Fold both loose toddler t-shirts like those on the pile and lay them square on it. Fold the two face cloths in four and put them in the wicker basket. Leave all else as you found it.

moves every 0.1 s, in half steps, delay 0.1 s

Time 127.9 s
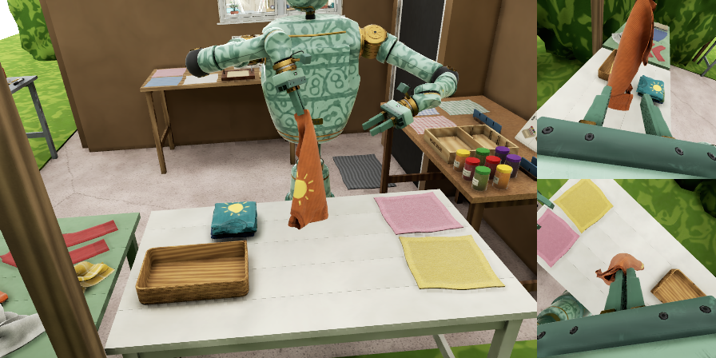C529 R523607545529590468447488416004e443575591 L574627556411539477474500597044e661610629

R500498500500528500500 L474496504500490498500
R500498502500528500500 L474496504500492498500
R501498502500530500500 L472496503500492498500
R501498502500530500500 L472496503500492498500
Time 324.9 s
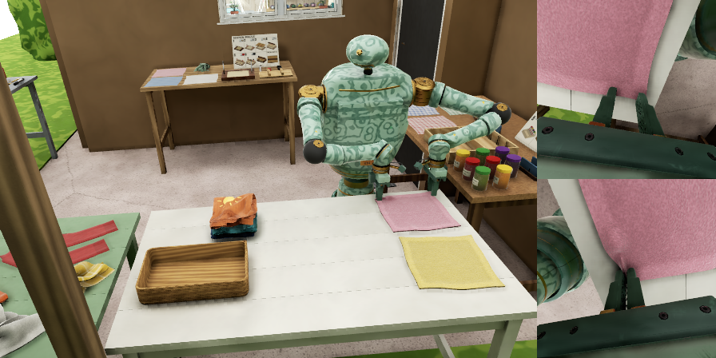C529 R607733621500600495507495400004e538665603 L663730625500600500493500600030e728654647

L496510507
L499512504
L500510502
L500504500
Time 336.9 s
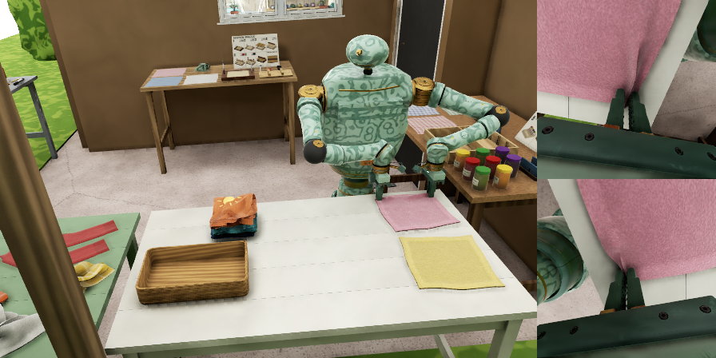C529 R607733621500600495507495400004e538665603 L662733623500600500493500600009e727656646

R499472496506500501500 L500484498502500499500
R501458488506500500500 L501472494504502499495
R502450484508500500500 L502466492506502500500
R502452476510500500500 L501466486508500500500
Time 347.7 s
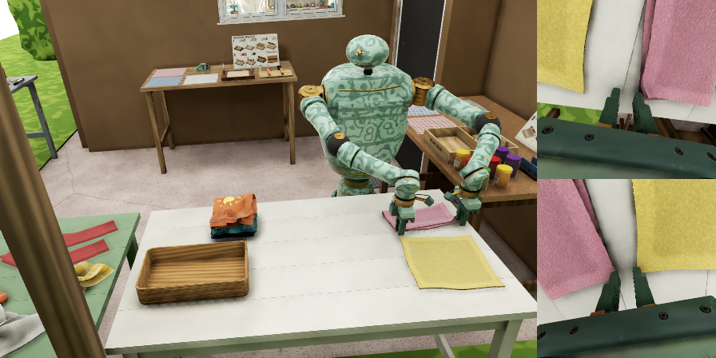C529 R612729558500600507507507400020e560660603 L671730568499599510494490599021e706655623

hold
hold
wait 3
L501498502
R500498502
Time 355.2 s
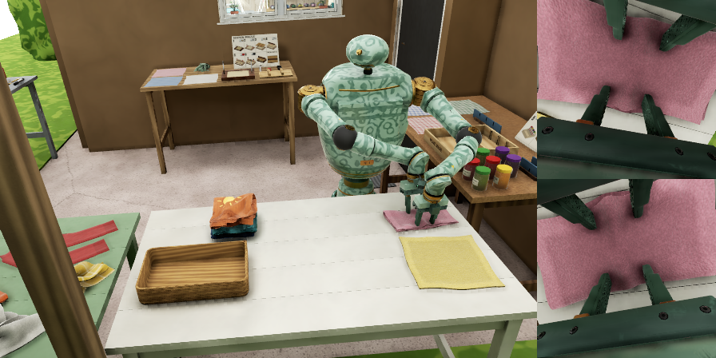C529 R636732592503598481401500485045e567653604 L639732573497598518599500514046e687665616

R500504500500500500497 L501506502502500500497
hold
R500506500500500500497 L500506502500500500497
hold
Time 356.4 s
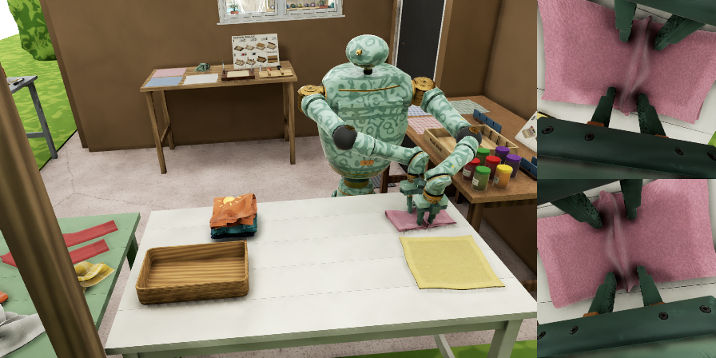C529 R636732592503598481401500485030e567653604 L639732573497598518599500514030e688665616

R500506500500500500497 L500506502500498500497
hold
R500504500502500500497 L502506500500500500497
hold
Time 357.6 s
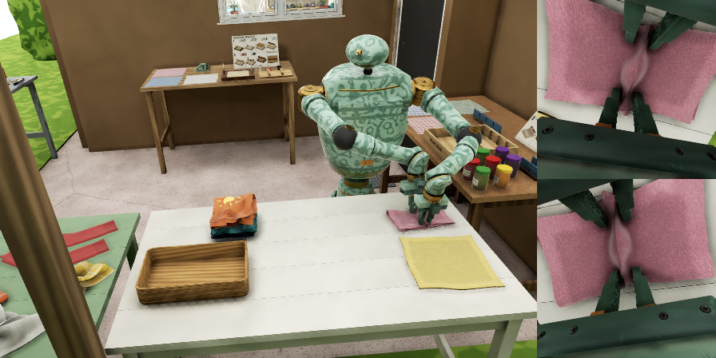C529 R636732592503598481401500486018e567653604 L639732573497598518599500514021e688665616

R500506500500500500497
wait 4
R500504502
hold
R500506500500500500497
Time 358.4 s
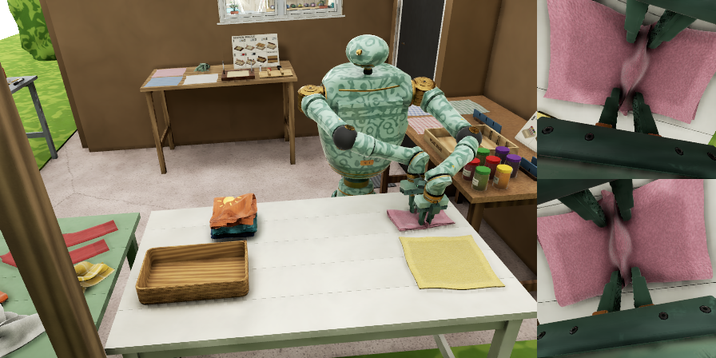C529 R636732592503598481401500486016e567653604 L639732573497598518599501514021e688665616

hold
hold
L500506502500500498497
hold
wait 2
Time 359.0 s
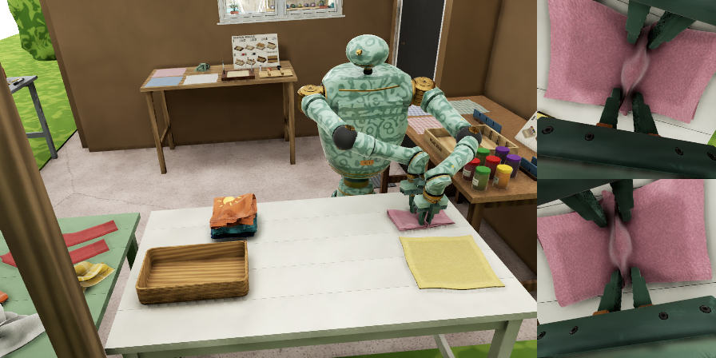C529 R636732592503598481401500486015e567653604 L639732573497598518599500514020e688665616

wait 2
R500504500500500500492 L502506500502500500490
R500504500500500500492 L502506500502500500490
R498506500502498500495 L500506500500500500491
R498506501502498500495 L500508502500500500493
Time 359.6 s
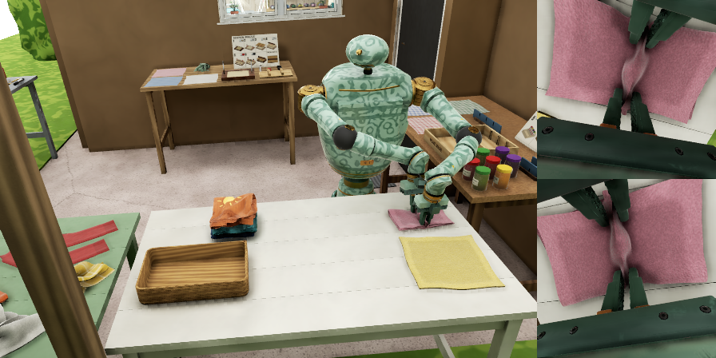C529 R636732592503598481401500486008e567653604 L639732573497598519599500514014e687665616

L501508502500500500493
R500506500 L502508500500500500494
L502508500500500500494
R500506500500500500500 L501508502500500500494
hold
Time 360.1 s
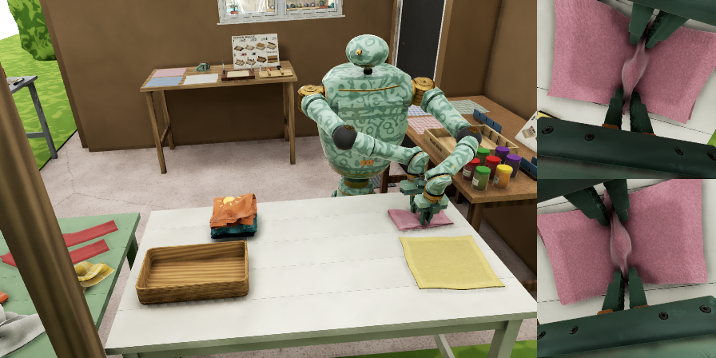C529 R636732592503598481401500485008e567653604 L639732573497598519599501514012e688665616

hold
R500488502 L500492500
R500468502 L500472500
R500450500 L501454502500500498495
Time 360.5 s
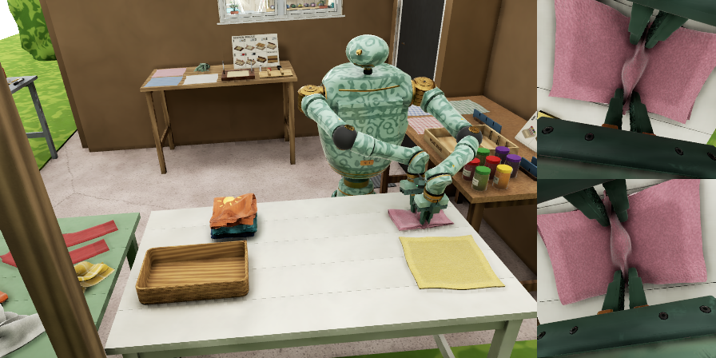C529 R636731592503598481401500485008e566652603 L639731573497598518599501514010e688665616

R500436500 L500438502
R498428501502498500500 L498428500502498500500
R496428501 L498428500502496500500
R497428497500496500500 L499428498500494498500
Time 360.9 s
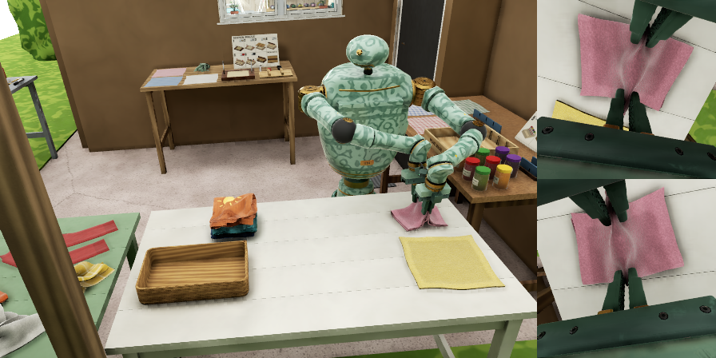C529 R636718592503598481401500485008e565644602 L639718573497598519599500515009e690658614

R495434497500494500500 L496432499500494500500
R491444494500488500500 L495442497500488500500
R488456491500480500500 L496454493500480500500
R483464485500474502500 L494464490500474502500
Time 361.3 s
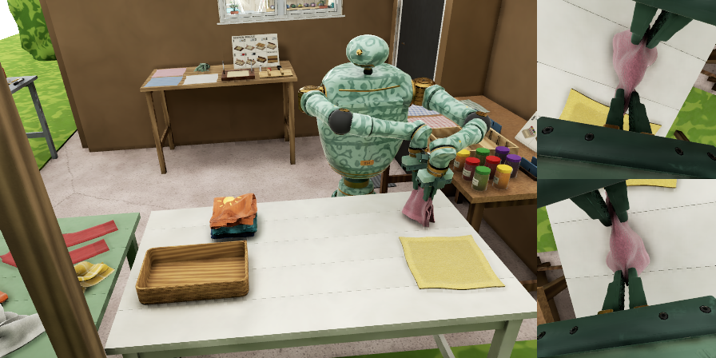C529 R635703591504598482402500480008e561635601 L638704572496598519598500521009e691649613

R478470480498470501500 L493470488500470502500
R473472475498470501500 L492474484500468502500
R468476471500468502500 L488476481500468502500
R465478467500468502500 L489476479500468502500
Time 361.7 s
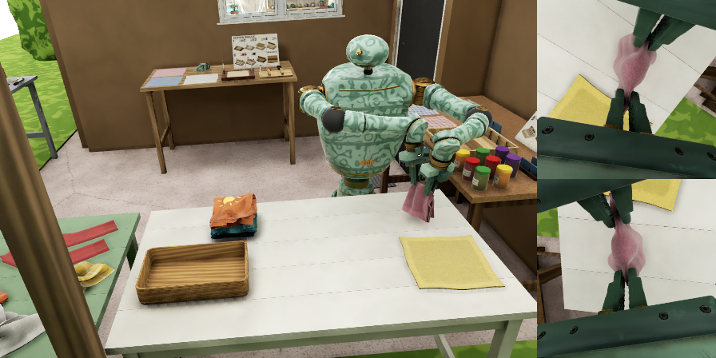C529 R630696587507598482408499460008e554633599 L637697569492598517591501541009e691644612

R464480464498468501500 L487478476500468502500
R464482464498468501500 L487480476498468501500
R466482463498468501500 L487482478498468501500
R468484463500468502500 L485484478498468501500
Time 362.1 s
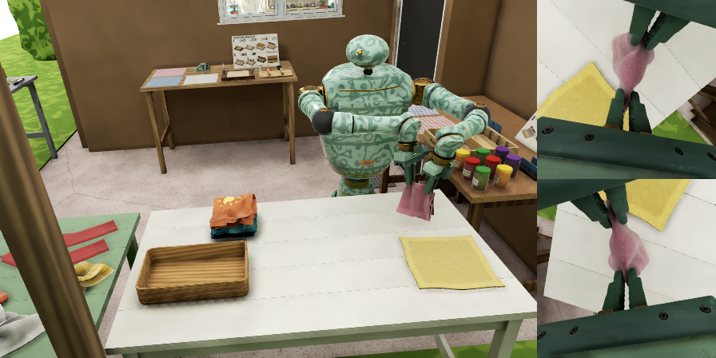C529 R622692579510598484421498439007e545634598 L634692564487598514579502561009e688641611

R470486464500470502500 L487486478498468501500
R470488464498470501500 L486486480498468501500
R473488467496468501500 L486486482498468501500
R473488467496468501500 L484486482498468501500
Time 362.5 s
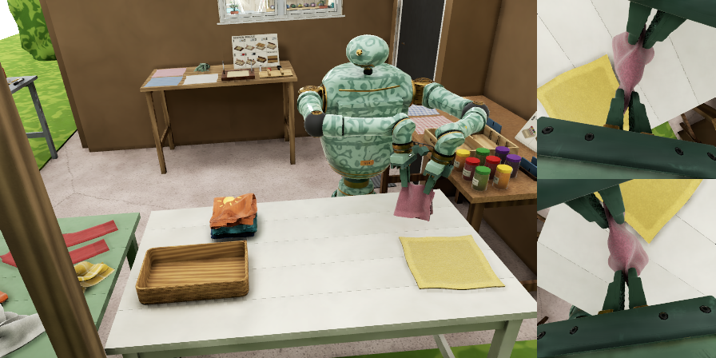C529 R616689571513598486437497422007e539636598 L631689559483598509562503579009e686638610

R474488465498468501500 L486488482498468501500
R474488463498468501500 L486488482498468501500
R476490463498468501500 L484488482498468501500
R474490463496470501500 L482488481498468501500
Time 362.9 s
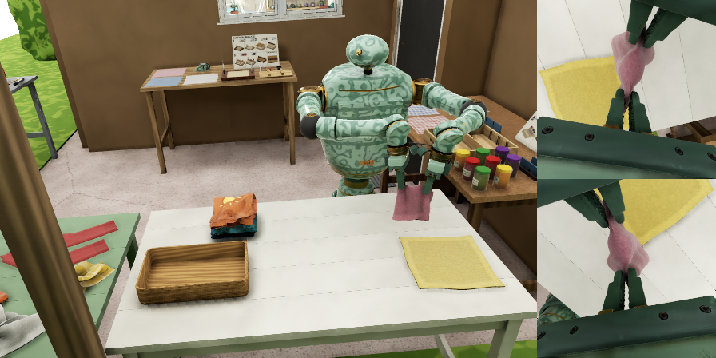C529 R610686563516598488458495409007e535638598 L628687554481598503541505591009e683636609

R475490461496468499500 L482490481498468501500
R475492461498468500500 L482492481498468500500e479482495
R477494461498468501500 L482492481498468500500
R480494458496468501500 L482492481496468501500
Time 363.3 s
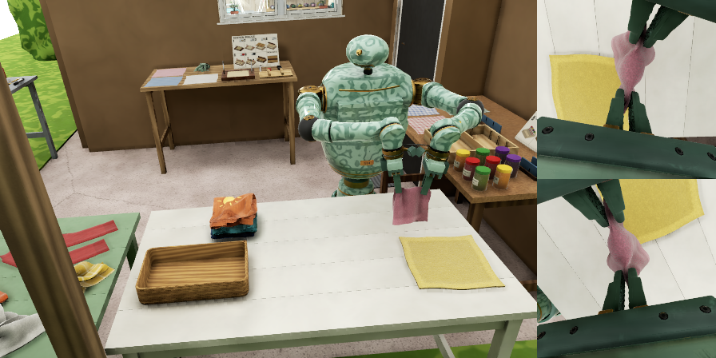C529 R605684554518598491480494402007e534640598 L624685550481598497518506598009e679633608

R479496460496470501500 L482494483498468501500
R483498469498476501500 L485496486498476501500
R489498479498482501500 L488496491498484501500
R494498490 L495498497498490500500
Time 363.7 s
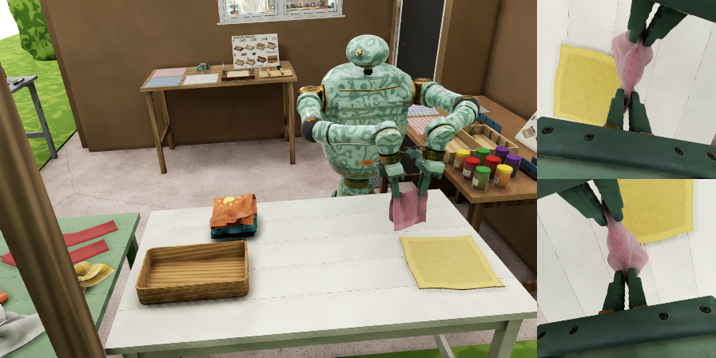C529 R601683545520598493502493400007e537641598 L620684546482598492497508600009e675632608

L500498500500496500500
L500498502
hold
hold
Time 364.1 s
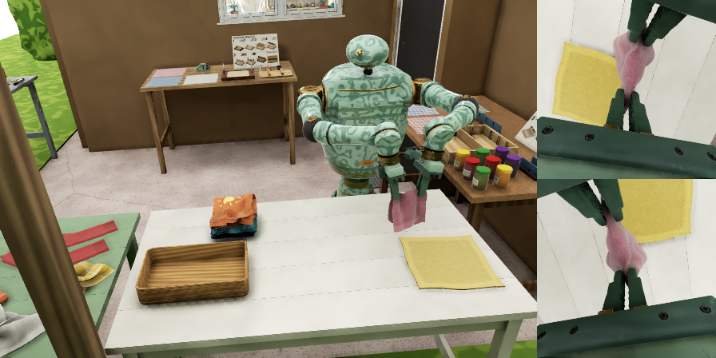C529 R600683544519598493505492400007e538641598 L620684545482598490493508599009e674631608

hold
R500498500500498500500
hold
hold
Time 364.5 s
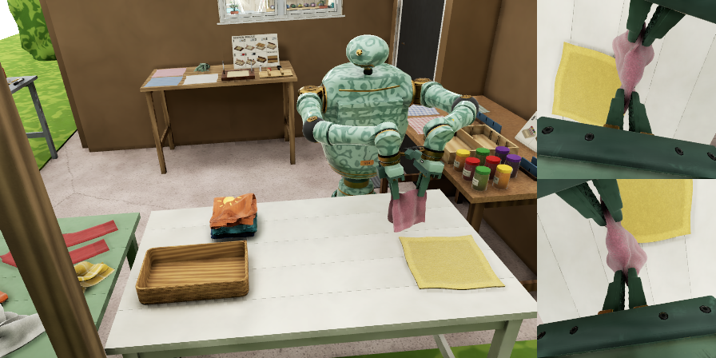C529 R600683544519598493506492401007e538641598 L620684545482598491493508599009e674631608

hold
hold
hold
B500498500
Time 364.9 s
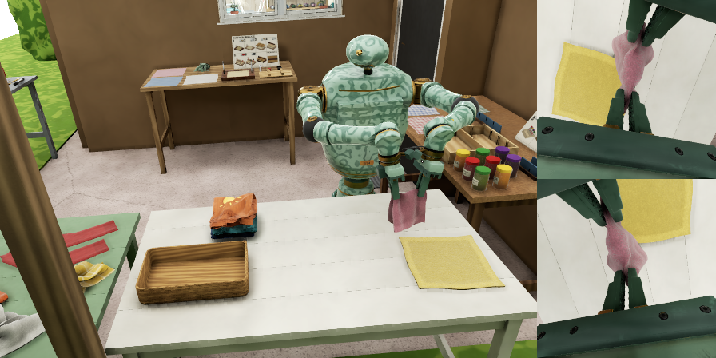C529 R600683544519598493506492400007e538641598 L620684545482598491493508599009e674631608

B500494500
B501489500
B502484500
R498500501 B502478500
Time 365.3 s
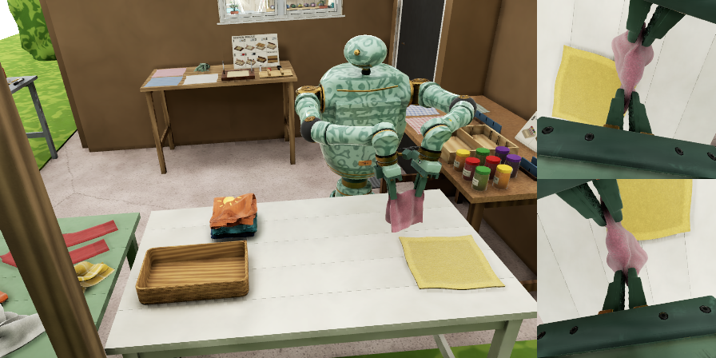C529 R597683543519598493506492401007e536641597 L616684545482598490493508599009e672631607

B502472500
B502467500
B502462500
B503457500
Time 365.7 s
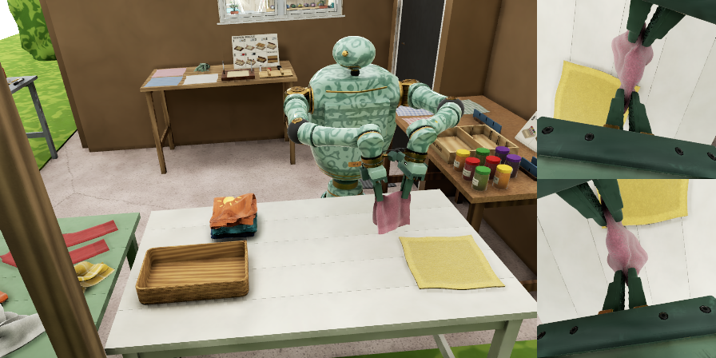C529 R584683542519598493506492400007e524641596 L604684543482598490493508599009e660631605

B504454501
B504450501
B504446500
B504443500
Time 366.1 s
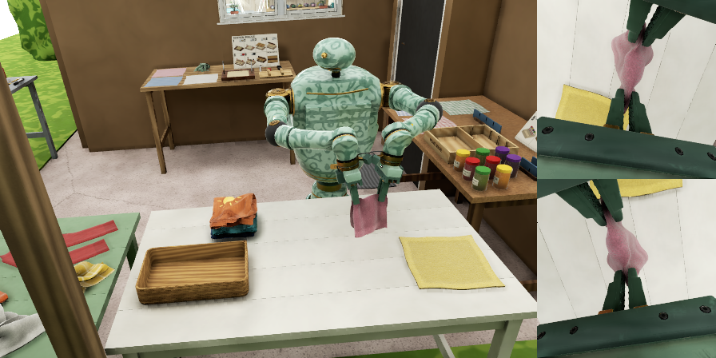C529 R563683539519598493506492401007e504641593 L583684540482598491493508599009e640631603

B504439500
B505437500
B505434500
B505432500
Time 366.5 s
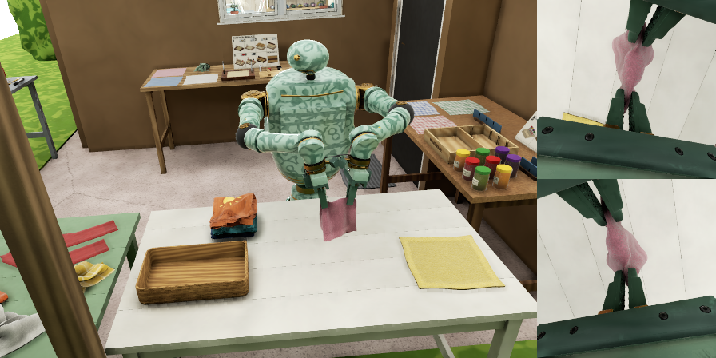C529 R536683535519598493506492401007e478641589 L556684536482598490493508599009e614631599

B505431501
B505431501
B505430500
B505430500
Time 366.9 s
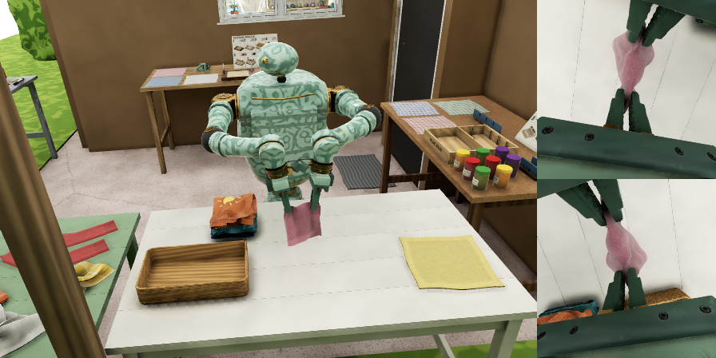C529 R506683530519598493506492401007e448641585 L526684532482598490493508599009e584631595

B505431500
B505432500
B505434500
B505436501
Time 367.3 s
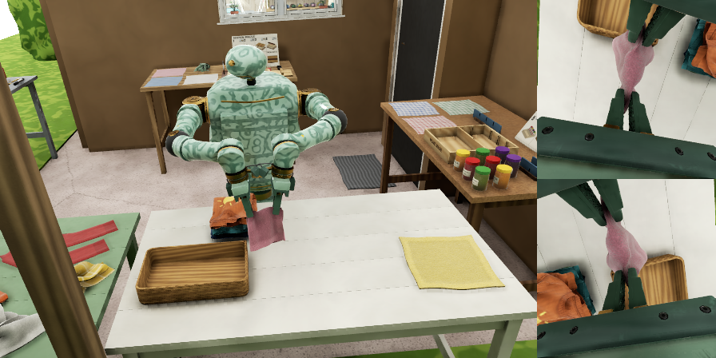C529 R476683526520598493506492401007e417641580 L496684527482598490493508599009e554631590

B505437501
B504440500
B504443500
B504447500
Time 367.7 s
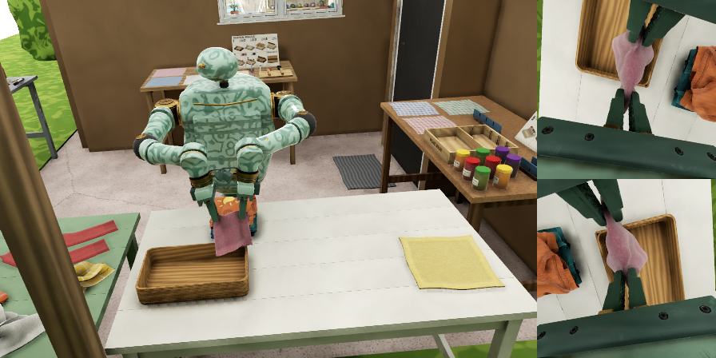C529 R449683522520598493506492401007e390641576 L469684523482598490493508599009e527631586

B504451500
B503455500
B503459500
B503464500
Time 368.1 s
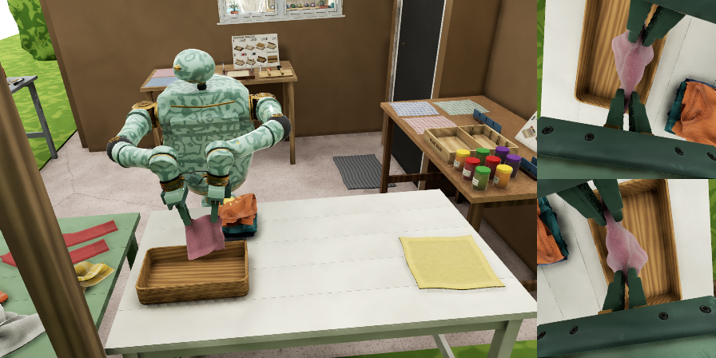C529 R428683519520598493506492401007e368641573 L448684520482598490493508599009e505631583

B502469500
B502474500
B502479500
B501485500
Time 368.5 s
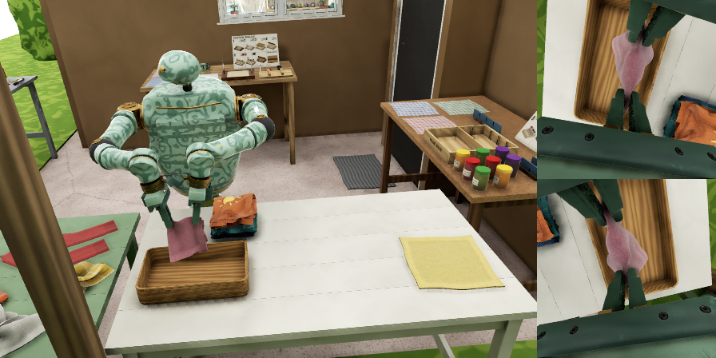C529 R415683517520598493506492401007e354641571 L435684518482598490493508599009e491631581

B500491500
hold
hold
hold
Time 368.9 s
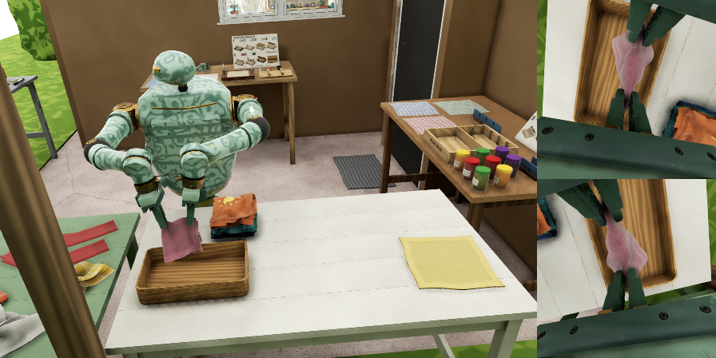C529 R412683517520598493506492401007e350641570 L432684518482598490493508599009e486631580

hold
hold
hold
R500500500 L500500500
R492506492496500499500 L492504492496498499500
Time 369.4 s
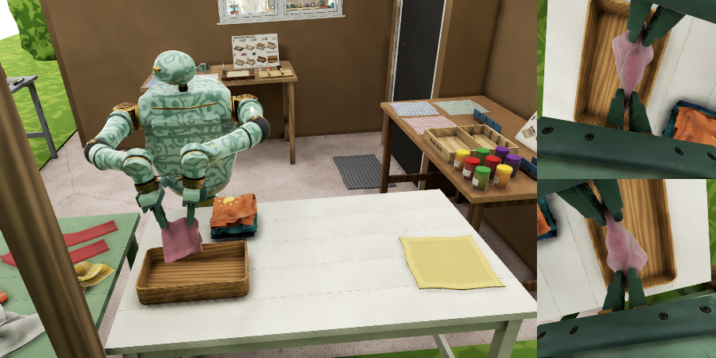C529 R412683517519598493506492401007e350641570 L432684518482598490493508599009e486631580

R483512484490500500500 L483510484490498500500
R475518475486500499500 L478518474486498499500
R475524469484502498500 L475524467484498500500
R475530467484502500500 L476528465482498500500
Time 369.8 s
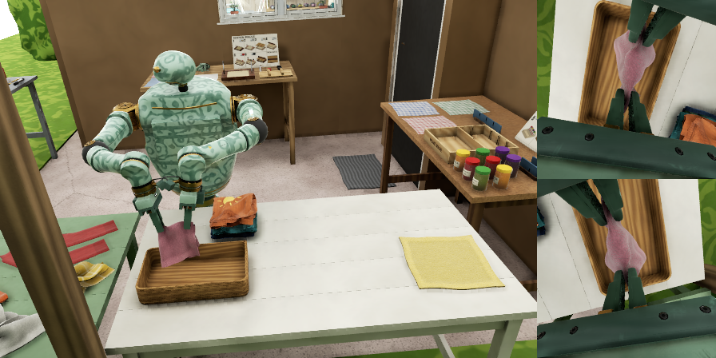C529 R409686513520597487506486401007e347643570 L429686515483597485492514599009e483633580

R478530466482502500500 L478528466482498500500
R482530467482502500500 L482528467482498500500
R483530467482502500500 L484530465480498499500
R485532468480500499500 L486532466480498499500
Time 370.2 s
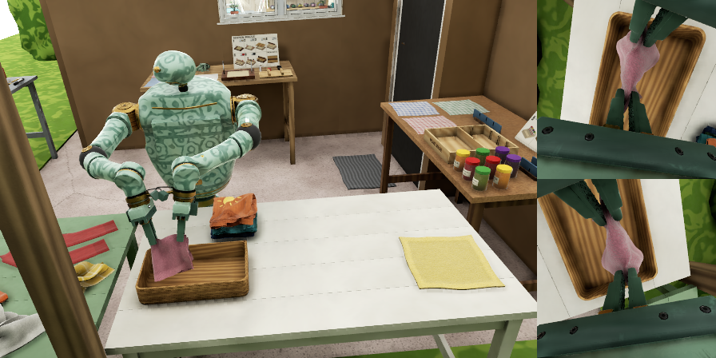C529 R404693505520595475504473404007e343648571 L424693507483595473491526596009e478638579

R487534468480500499500 L490534467480498499500
R492534467480502497500 L494534468480498499500
R496532468482502498500 L498532467480498499500
R500524473486502499500 L500526473484498500500
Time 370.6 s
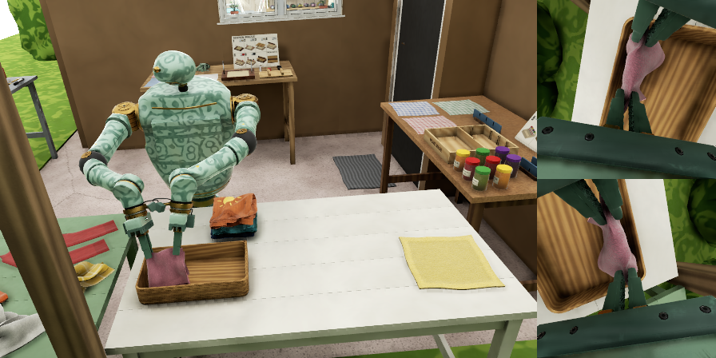C529 R402700498522590462503460408007e341654572 L422700499484590459490539591009e474643579

R500516484490502500500 L502516482490498500500
R500506492 L502506490
R500502498
hold
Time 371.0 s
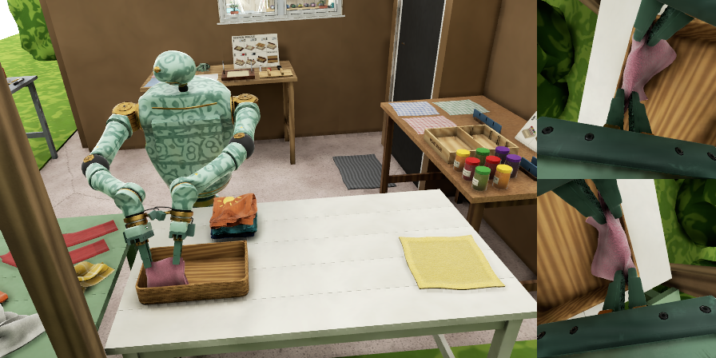C529 R402705494522587455502454411007e342657573 L422705495485587453489546588009e472646579

L500500502498502500500
hold
L500498502
hold
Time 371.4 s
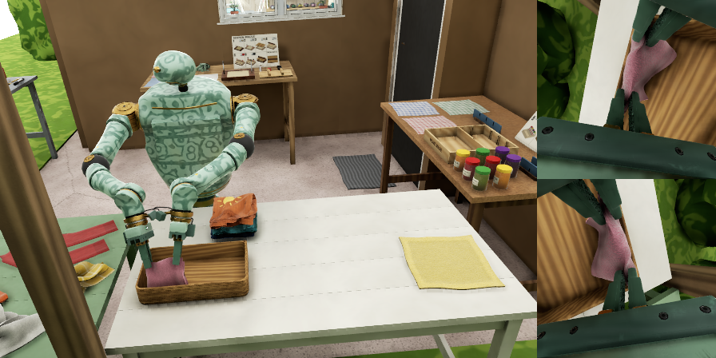C529 R402705493522587455502454411007e342657573 L422705495485587452490547588009e472646579

hold
hold
R500490500496502501500 L500492498498500500500
R501484496494502500500 L501484494496498501500
R500484492492500500500 L500484492494498500500
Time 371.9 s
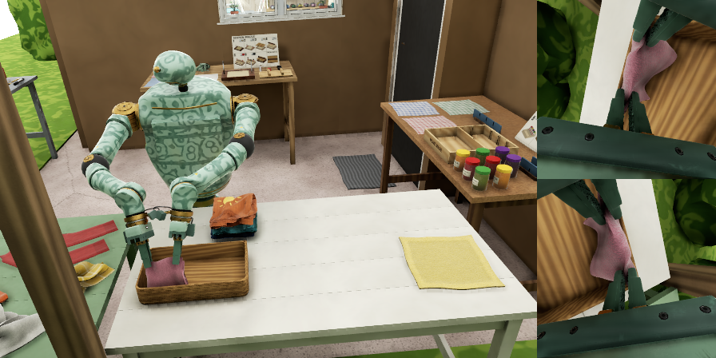C529 R402704493521586454501452412007e342657573 L422704494485586452490547588009e472646579

R501488488492500500500 L501488488492498500500
R500494484492502498500 L502494482492500500500
R501496480492502498500 L503496480492500500500
R500500482494500500500 L500500484492500500500
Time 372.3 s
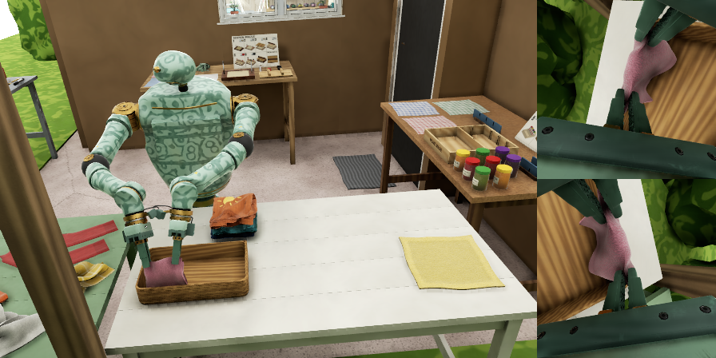C529 R402702490521583449500448415007e342656573 L422702491485584447489552585009e471645579

R501500488494500500500 L499500487
R500498494
L500498498498498500500
hold
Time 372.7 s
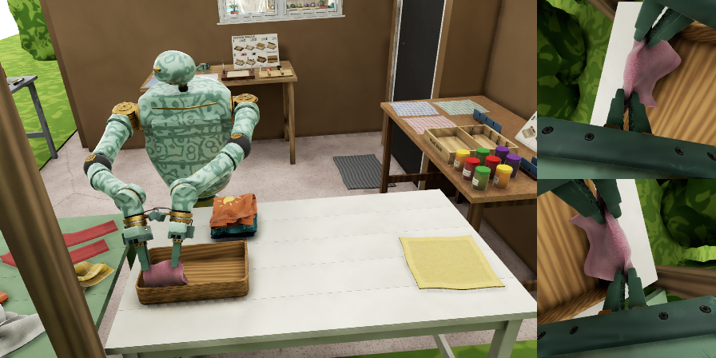C529 R402702487521582447500445416007e344657573 L422702489485582445489554584009e469646579

hold
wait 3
R500510506 L499508506
R501518511500500500500 L498516510500502500500
R500516518 L498514518
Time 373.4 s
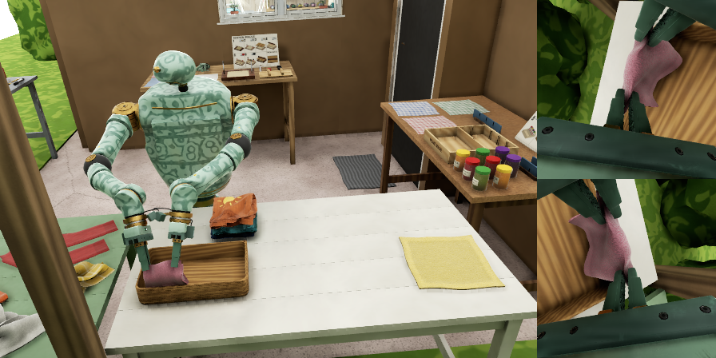C529 R402703488521582447500445416007e344657573 L422703489486582445488554583009e469647579

R498508526502500499500 L498506526e528488497
R498500534 L500500535
R499496539502500500500 L499496539502500500500
R499498539 L498498541504500501500
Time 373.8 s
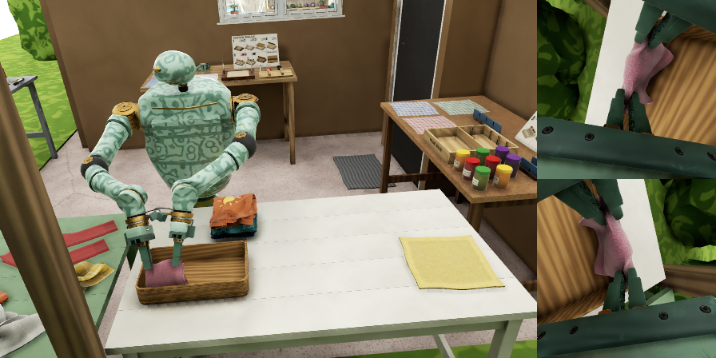C529 R402705493522582448500446416007e339659574 L422705494486582445489554583009e475645579

R499500539504498501500 L499500539504500499500
R499504539504498499500 L497504538504502499500
R499508539504500499500e478498505 L497508538504502499500
R497510536506500501500 L497512536506500500500
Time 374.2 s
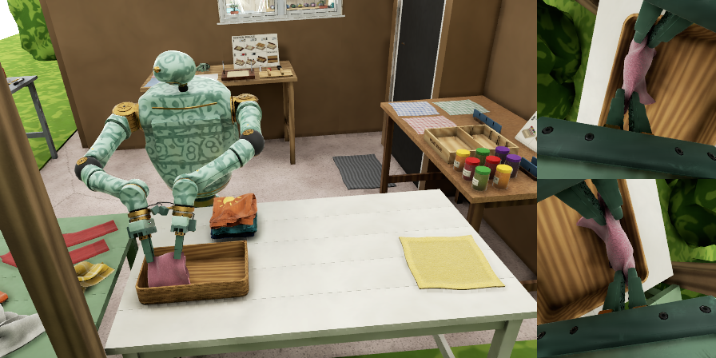C529 R402706502522584450501449414007e334660575 L421705503485584447490552585009e481643580

R497512536508498502500 L499514537510500500500
R497518536512498501500 L497518536512502501500
R500520535513500499500 L498520534512502501500
R498524533514500501500 L498524533514502501500
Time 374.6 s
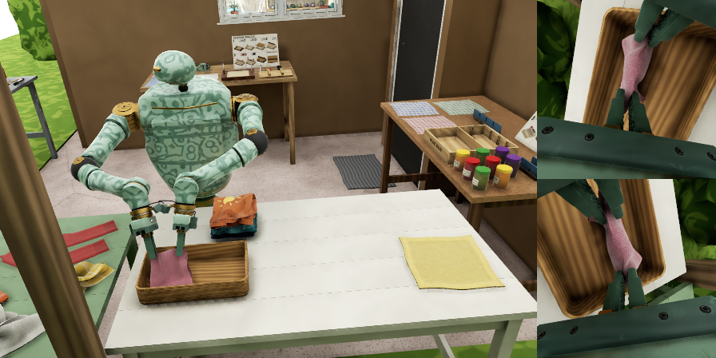C529 R401709510521587455502454411007e330660577 L421709511485587453490546588009e484643580

R499526531516498502500 L498528533516502502500
R500530527516498502500 L497530528516502500500
R500532525516498500500 L499530522516502500500
R499534520518498500500 L499534520518502500500
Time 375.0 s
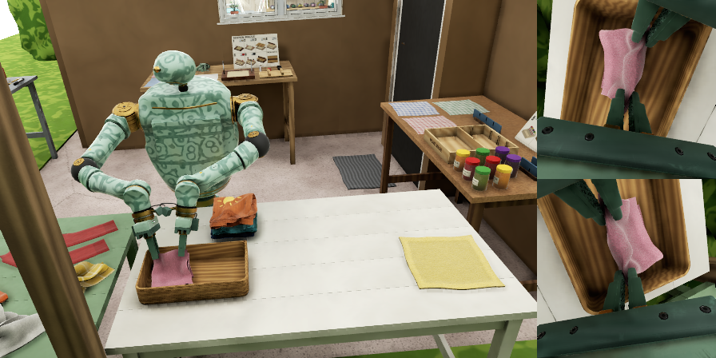C529 R401715516521591465502464407007e330662577 L420715517484591463491536593008e485646580

R500534518520498501500 L500536518520500501500
R500536515520498501500 L499536514520500503500
R500536510518498502500 L498534510518502502500
R500528506514498501500 L500528506514502501500
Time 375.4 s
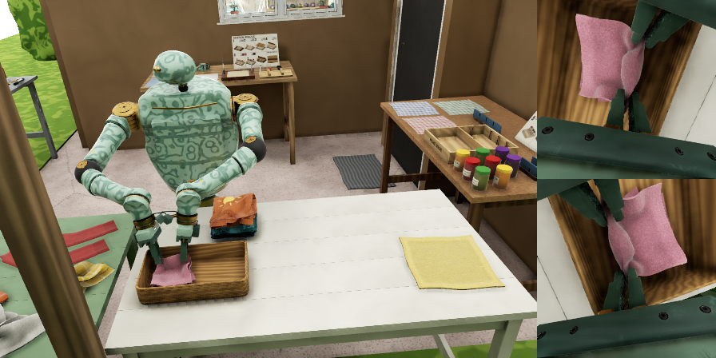C529 R400723520521595479504477403007e333664577 L420723521482596476491523597008e482651581

R499518504508498500500 L500518502508502500500
R500508502504500501500 L501510502
R500502502502500500500
R500500500
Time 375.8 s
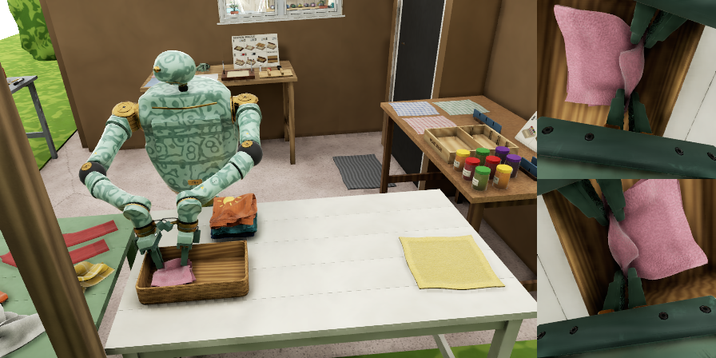C529 R400727521520597486505484401007e336666577 L420727522482597483493516598008e479654581

hold
L500500500
R499494498494502500500 L500494498494498499500
R499486496488502499500 L501488496488498499500e513482497
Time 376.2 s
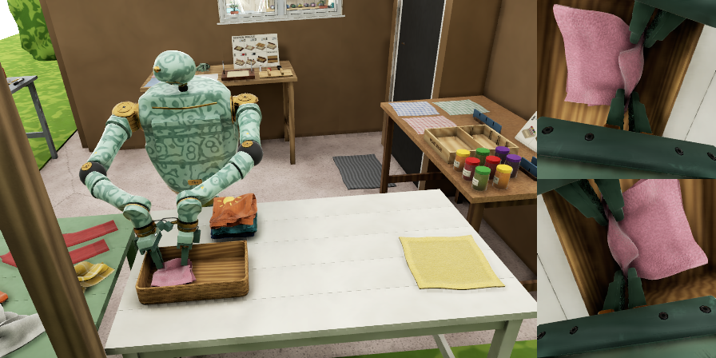C529 R400727521520597486505485401007e336666577 L420727522482597483493516598008e479654581

R499478496482502498500 L501482494482498498500
R500474494478502499500 L501476494478496499500
R500474494477502501500 L499474496478496499500
R502476492478502499500 L501476494478498499500
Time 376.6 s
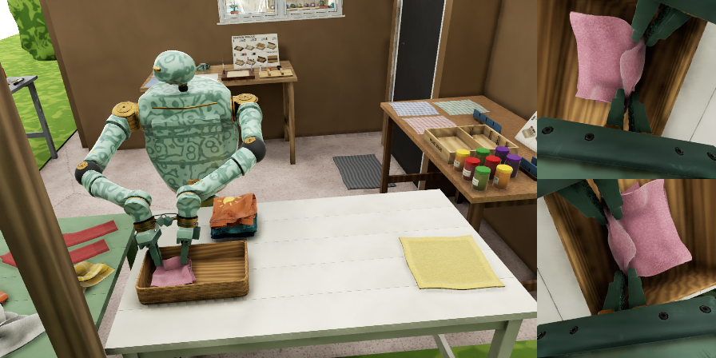C529 R400723519521594473503472404006e331665578 L420723521484594471491528595008e483650581

R502476492476502498500 L500476492475498500500
R500476492476502498500 L500476492475498500500
R500478492476502498500 L500478492476498498500
R500482492476504498500 L500482492476498498500
